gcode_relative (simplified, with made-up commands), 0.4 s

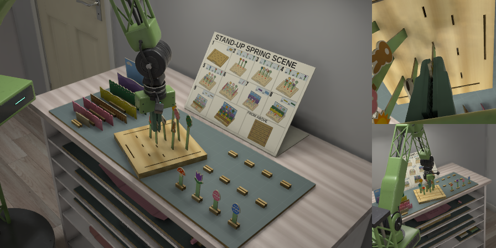R 713 100 84, 0 1 -100, -71 -71 0, 2. Base. Camera 1149 -917 806, -27 80 -53, 95 32 1

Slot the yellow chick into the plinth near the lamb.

G91 G1 X0.3 Y0.1 Z-1.0 A0.0 B0.0 C0.0 S0.0
